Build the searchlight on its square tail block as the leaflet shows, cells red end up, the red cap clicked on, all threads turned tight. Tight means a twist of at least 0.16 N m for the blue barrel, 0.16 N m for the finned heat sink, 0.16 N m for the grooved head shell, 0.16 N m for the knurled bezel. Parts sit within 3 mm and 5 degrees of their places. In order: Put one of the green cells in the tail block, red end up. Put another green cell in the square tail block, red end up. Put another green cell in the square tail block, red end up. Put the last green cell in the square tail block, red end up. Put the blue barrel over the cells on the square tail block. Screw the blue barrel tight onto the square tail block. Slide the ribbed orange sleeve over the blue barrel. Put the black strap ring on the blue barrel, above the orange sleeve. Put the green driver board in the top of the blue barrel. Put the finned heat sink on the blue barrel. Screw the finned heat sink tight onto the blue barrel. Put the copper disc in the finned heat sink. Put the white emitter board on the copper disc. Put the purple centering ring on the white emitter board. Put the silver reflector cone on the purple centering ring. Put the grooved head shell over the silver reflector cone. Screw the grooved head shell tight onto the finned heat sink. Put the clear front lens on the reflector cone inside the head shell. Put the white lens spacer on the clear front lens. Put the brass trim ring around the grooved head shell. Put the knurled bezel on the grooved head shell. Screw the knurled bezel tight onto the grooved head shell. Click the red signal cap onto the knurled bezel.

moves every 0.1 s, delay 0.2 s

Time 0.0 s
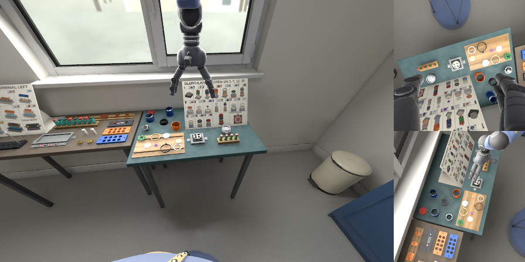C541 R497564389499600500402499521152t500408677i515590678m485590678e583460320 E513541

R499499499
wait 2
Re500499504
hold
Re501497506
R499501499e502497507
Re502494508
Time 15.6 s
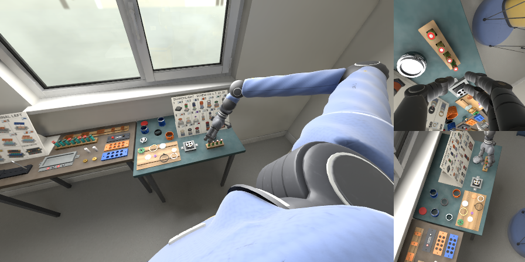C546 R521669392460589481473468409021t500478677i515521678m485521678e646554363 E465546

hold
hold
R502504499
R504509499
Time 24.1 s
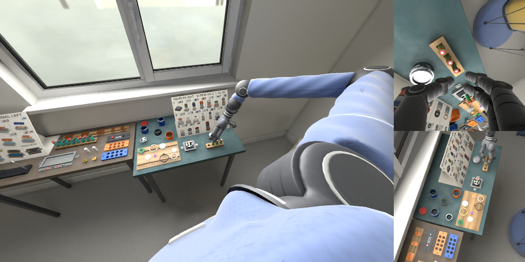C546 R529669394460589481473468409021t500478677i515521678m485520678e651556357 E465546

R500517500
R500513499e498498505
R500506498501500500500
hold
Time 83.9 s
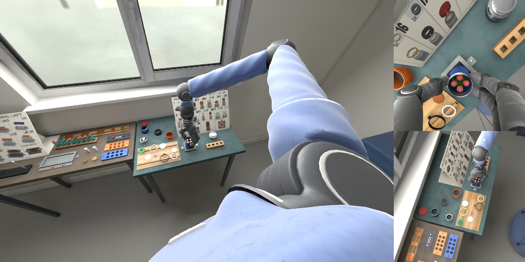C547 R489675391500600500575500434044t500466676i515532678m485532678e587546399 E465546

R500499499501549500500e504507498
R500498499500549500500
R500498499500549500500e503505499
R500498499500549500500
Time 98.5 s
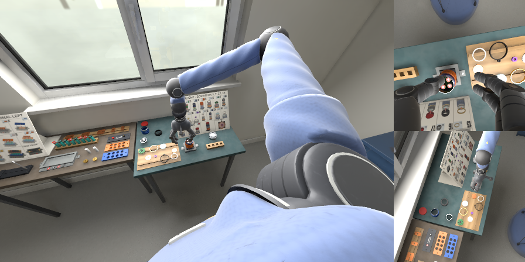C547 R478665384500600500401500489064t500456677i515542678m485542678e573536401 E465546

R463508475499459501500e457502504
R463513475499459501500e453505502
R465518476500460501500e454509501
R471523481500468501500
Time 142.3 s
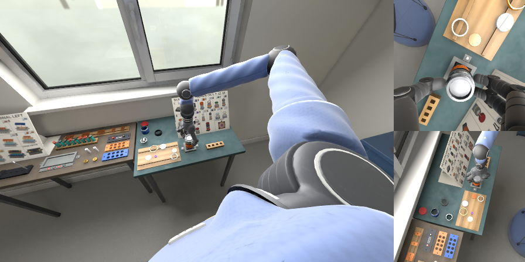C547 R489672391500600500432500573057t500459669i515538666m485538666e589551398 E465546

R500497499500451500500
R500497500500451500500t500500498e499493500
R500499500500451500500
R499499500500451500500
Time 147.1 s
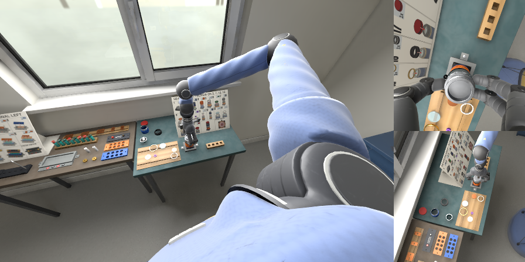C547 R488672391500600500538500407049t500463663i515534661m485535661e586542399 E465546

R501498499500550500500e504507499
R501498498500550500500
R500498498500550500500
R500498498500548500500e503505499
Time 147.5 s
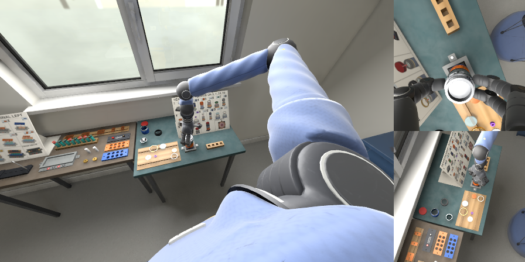C547 R489673392500600500466500406049t500463663i515534661m485535661e587545399 E465546

R500498498500542500500
R500497498500535500500t500509497i500495499
R500497499500526500500
R499498499500519500500
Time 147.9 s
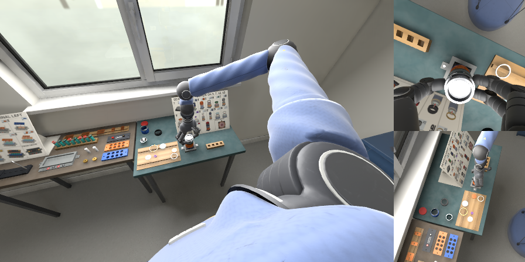C547 R489672391500600500415500448049t500463663i515534661m485535661e587546399 E465546

R499498498500516500500
R499497498500516500500
R500497498500517500500e503501499
R500498499500517500500
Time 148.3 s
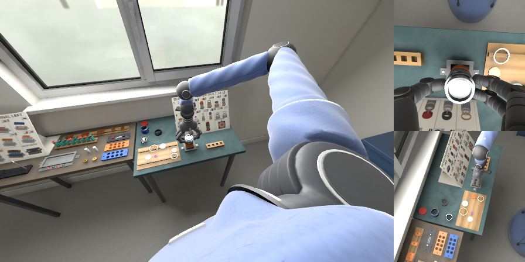C547 R489672391500600500403500478049t500463663i515535661m485535661e588548398 E465546

R500498499500517500500
R500498498500515500500
R500498498500511500500
R499497499500507500500
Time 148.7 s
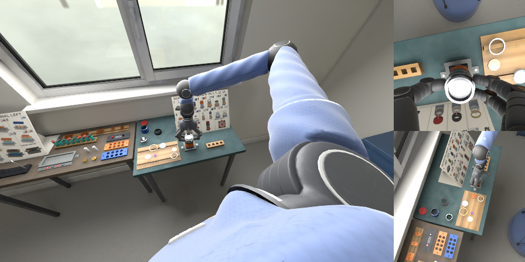C547 R489671391500600500400500501049t500463663i515535661m485535662e588547398 E465546

R500498499500499500500
hold
hold
hold
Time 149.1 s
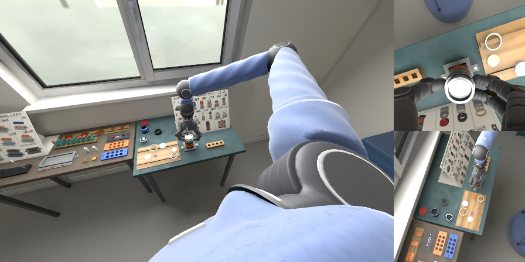C547 R489671391500600500401500510049t500463663i515535661m485535662e588548398 E465546

hold
Rt500504499i500496499m500496499
Rt500502499i500499500m500499500
Rt500499501i500501501m500501501
Rt500498504i500502504m500502504
Rt500498505i500503506m500501504
Rt500494508i500503507m500504507
Rt500496504i500503505
Rt500498500i500502502
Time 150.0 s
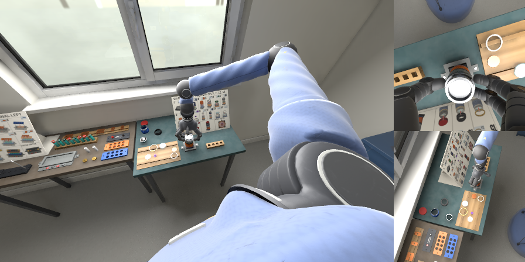C547 R489671391500600500400500509055t500460667i515538666m485537665e588548398 E465546

Rt500498499m500501501
Rt500501498
R500497498
R500487498
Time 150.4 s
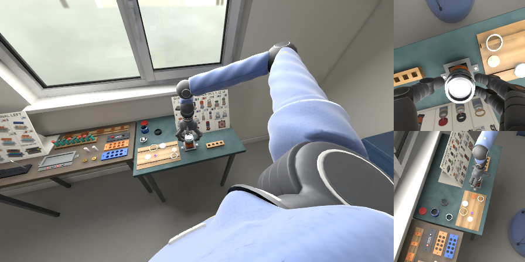C547 R489671391500600500400500509062t500456671i515541670m485541670e588548398 E465546

R499475498t500502497i500496494m500496494e504488498
R498466496t500509491i500495493m500490490e501473497
R496464490t500509490i500496493m500496493e498471498
R487476477500502500500t500502495i500496495m500497496e489483502
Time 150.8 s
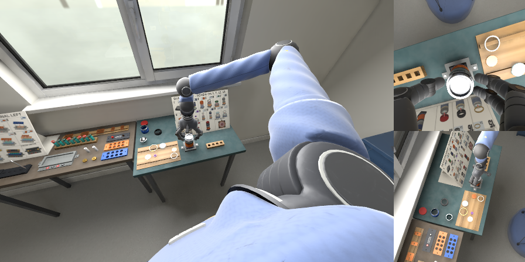C547 R489666391500600500400500509059t500458669i515539668m485540669e589545398 E465546

R476495466500503500500i500496497m500498498e473495508
R465518469501503500500t500498499e459508513
R458530480500503501500t500501498e454516513
R458539495500504501500t500503499e455523511
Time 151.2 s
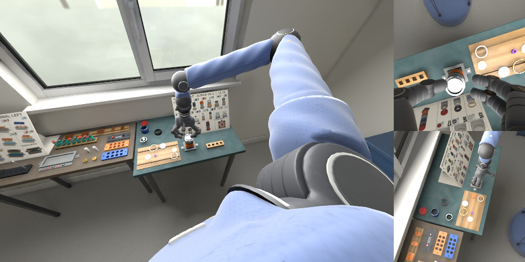C546 R484658383500600500401499511046t500464660i515533661m485533661e583537399 E465546

R462542506500503502500t500501501e463526508
R472540510i500497499m500498499
R483535508501501502500t500501500i500499500m500499500
R492527503501501501500t500500499i500499500m500499500
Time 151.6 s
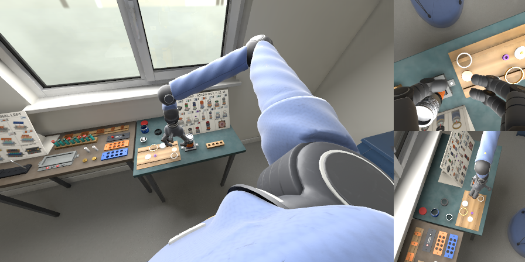C547 R468673380499600500401499516044t500466659i515532660m485532660e563545404 E465546

R498515501t500503498i500498499m500498499
R500506500t500501499i500501500m500501500e506513500
Rt500501500e508510500
hold
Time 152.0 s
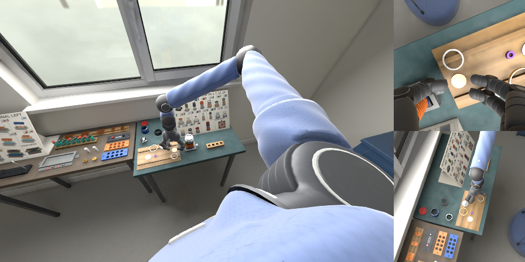C547 R463685382499600500401499517041t500466659i515530660m485530659e558553404 E465546

hold
R500501495500498500500
R500502493500495500500
R500501494
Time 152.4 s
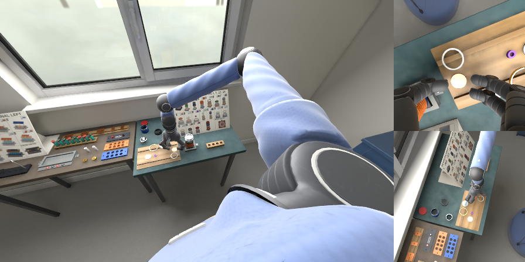C547 R463685382498600501401498517042t500467658i515531660m485531660e559554404 E465546

R500499497
R500503498
R500507499
R500508499
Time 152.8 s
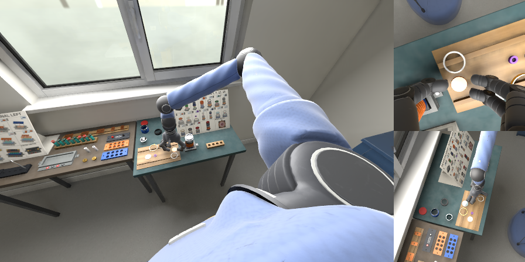C547 R463686381498600501401498513042t500467658i515531660m485531660e559554405 E465546

R499506499
hold
hold
R500499499t500505500i500496500m500496500
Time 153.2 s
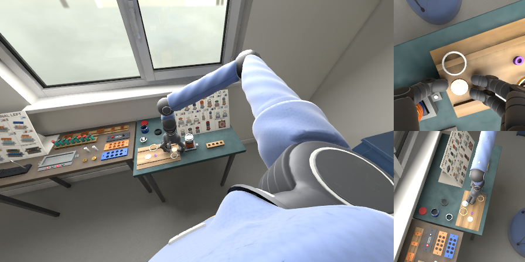C547 R463689381498600500401498513042t500467658i515531660m485531660e558557405 E465546

Ri500495500
Rt500505500i500495500m500496500
Ri500495500m500496500
Rt500502500i500495500m500496500
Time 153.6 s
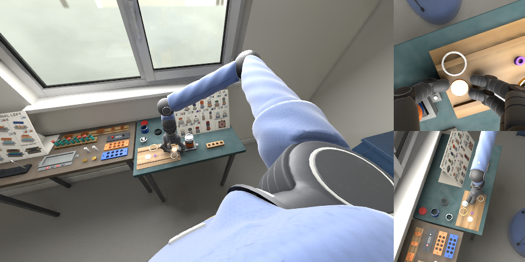C547 R463689381498600501401498513035t500471658i515528660m485529660e558557405 E465546

Rt500502500i500495500m500496500
Rt500498500i500495500m500501500
Ri500495500m500501500
Ri500495500
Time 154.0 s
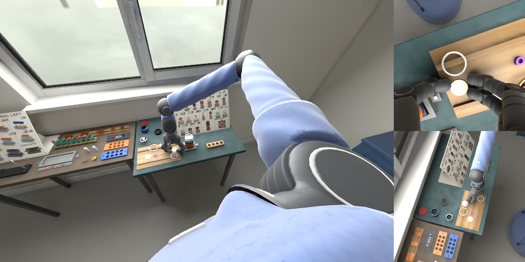C547 R463689381498600501401498513029t500473659i515522660m485526660e558557405 E465546

Ri500495500
Ri500495500
Ri500495500
Ri500495500
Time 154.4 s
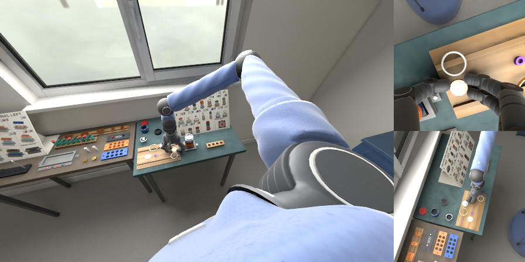C547 R463689381498600501401498513028t500471658i515517660m485526660e558557405 E465546

Ri500495500
Ri500495500
Rt500503500i500500499m500499500
Rt500506499i500499499m500497499
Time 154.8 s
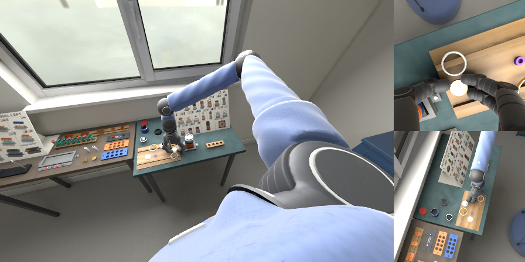C547 R463689381498600501401498513025t500471658i515511660m485526660e558557405 E465546

Rt500506499
Rm500497499
Rt500504499i500498500m500496499
hold
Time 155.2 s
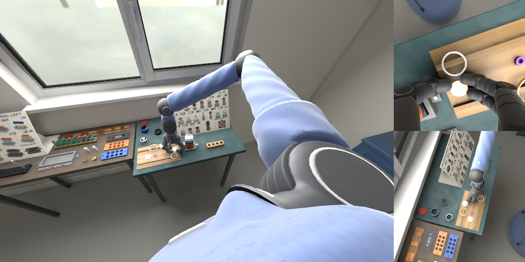C547 R463689381498600501401498513020t500475658i515509659m485526660e558557405 E465546

hold
Rm500495499
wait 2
R500494499
R500486499
R500473499500499500500
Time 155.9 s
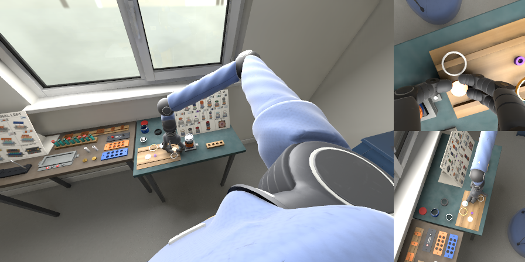C547 R463689381498600501401498513019t500475658i515507659m485526661e558557405 E465546

R502461500500496500500e510476499
R507447501500488499500e516467498
R512440503500478499500e523464496
R519447506500467499500e527468493
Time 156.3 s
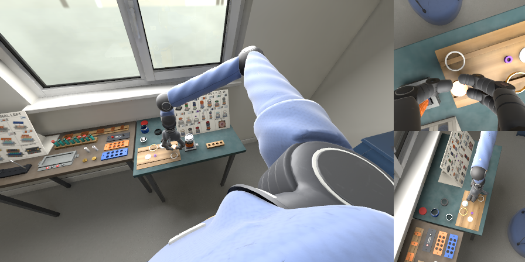C547 R463680381497600501401497510019t500476658i515507659m485526661e561551404 E465546

R524457508500458499500e531474492
R526472509500455498500e530484493
R525481509500454498500e525487493
R524492509500455498500e525494494
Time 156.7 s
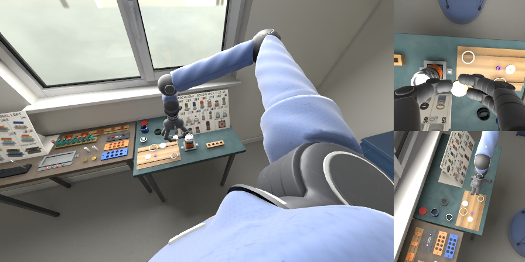C547 R470658383497600500406498467018t500476658i515507659m485526661e572537402 E465546

R524496508500455499500e524497493
R525500508500456499500e525501494
R525505508500456499500e523503494
R522508508500460500500e520504494
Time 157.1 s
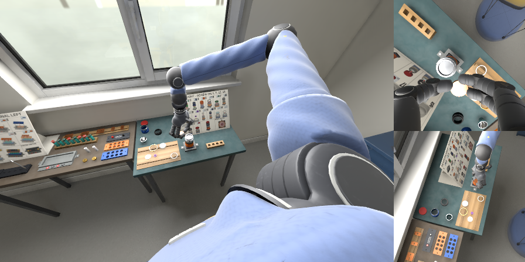C547 R481654387499600499446499416018t500476658i515507659m485526661e582534399 E465546

R518511507500466500500e516505495
R512510504500478499500
R505509500500490499500
R500506499
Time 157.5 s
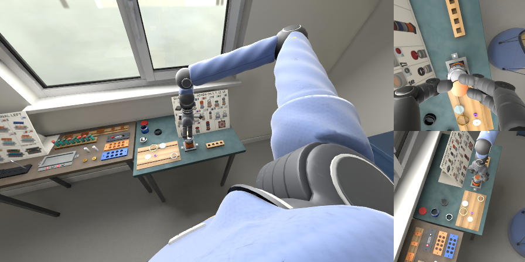C547 R490658391500600498500498400018t500476658i515507659m485526661e590535397 E465546

R499503499
hold
hold
R500503498
